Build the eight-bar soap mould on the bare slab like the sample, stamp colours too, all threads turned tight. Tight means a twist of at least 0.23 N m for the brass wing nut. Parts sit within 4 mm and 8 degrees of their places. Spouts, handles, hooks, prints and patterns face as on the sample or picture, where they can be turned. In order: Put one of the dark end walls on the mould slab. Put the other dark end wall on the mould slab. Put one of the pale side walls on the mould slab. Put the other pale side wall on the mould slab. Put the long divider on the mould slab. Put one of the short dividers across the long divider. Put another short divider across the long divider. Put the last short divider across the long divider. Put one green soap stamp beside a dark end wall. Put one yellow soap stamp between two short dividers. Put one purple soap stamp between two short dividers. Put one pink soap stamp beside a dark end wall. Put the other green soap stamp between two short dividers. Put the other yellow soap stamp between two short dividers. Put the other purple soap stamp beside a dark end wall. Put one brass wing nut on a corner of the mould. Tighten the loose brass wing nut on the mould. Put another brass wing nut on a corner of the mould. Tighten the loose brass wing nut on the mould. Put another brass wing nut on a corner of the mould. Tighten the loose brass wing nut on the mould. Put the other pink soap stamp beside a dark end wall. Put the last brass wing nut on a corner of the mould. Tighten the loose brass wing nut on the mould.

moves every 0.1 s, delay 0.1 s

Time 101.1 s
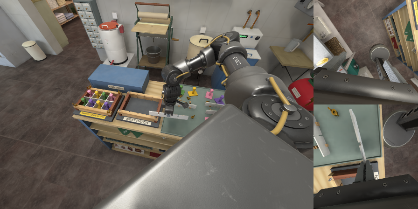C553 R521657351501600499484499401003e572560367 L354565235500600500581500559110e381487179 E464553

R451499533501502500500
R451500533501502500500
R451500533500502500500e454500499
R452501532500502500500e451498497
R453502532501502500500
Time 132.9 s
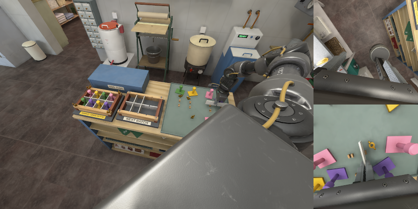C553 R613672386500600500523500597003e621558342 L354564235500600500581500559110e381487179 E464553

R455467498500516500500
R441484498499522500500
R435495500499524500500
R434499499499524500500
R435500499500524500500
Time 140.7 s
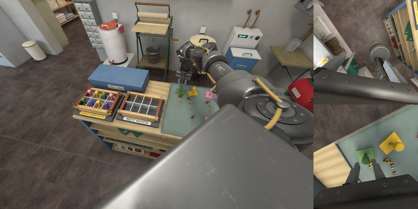C553 R555664425500600500592500460036e558571367 L354564235500600500581500559110e381487179 E464553

R500512501e491510498
R500515500e488514497
R500513500e490513497
Re494508498
hold
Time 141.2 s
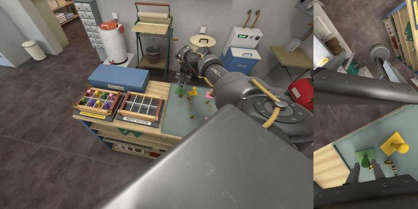C553 R555670425500600500592500460036e554576366 L354564235500600500581500559110e381487179 E464553

R501500500
hold
hold
R500500500500500500483
hold
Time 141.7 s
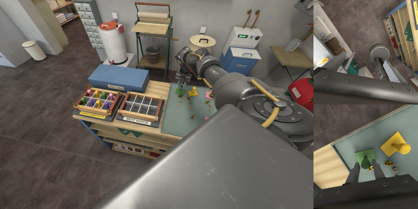C553 R555670425500600500592500460036e554576366 L354564235500600500581500559110e381487179 E464553

hold
hold
R500493500
R500481500500500500494
R494467498500503500500
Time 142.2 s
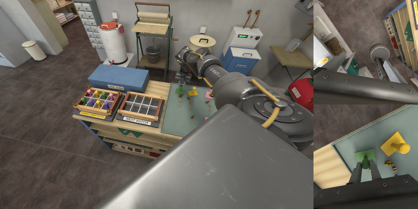C553 R555667425500600500592500460024e557573366 L354564235500600500581500559110e381487179 E464553

R482456494500507501500
R465460488500512501500
R451476483499517500500
R440491481499521500500
R436498481499523500500e474499502
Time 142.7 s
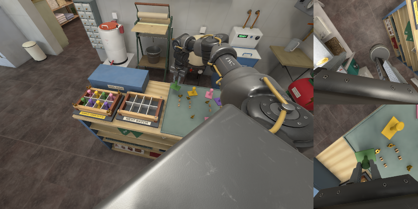C553 R536652419500600500580500440024e561562369 L354564236500600500581500559110e380487179 E464553

R436500480500523500500e472498501
R438500477500523500500e468496501
R442500475500523500500e468498499
R443500473500523500500e466498498
R443500472500523500500e465499496
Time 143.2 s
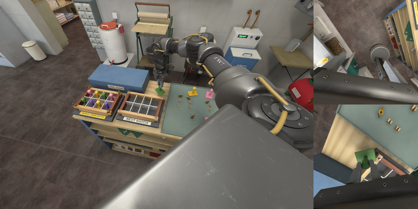C553 R509653409500600500554500416024e549561369 L354564235500600500581500559110e381487179 E464553

R442499471499523501500e463497495
R442500469499523501500e461499493
R444500468500523500500e460498490
R445500466500523500500e457500489
R446499466500523500500e455499486
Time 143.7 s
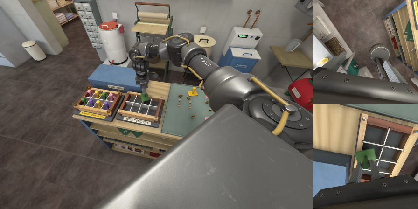C553 R480653394500600500517500401024e530561366 L354565235500600500581500559110e381487179 E464553

R447499466500522500500e455502483
R449499468500521500500e456501480
R459500473500517500500e465501481
R472500481500512501500e476500487
R485500489500507501500e488501493
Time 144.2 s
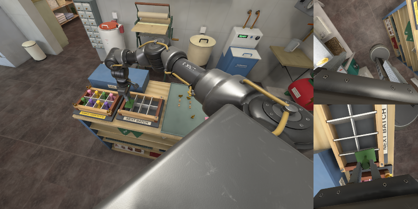C553 R455653378500600500481500402024e507561356 L354565236500600500581500559110e381487179 E464553

hold
R500500500500501500500
hold
hold
R499503499
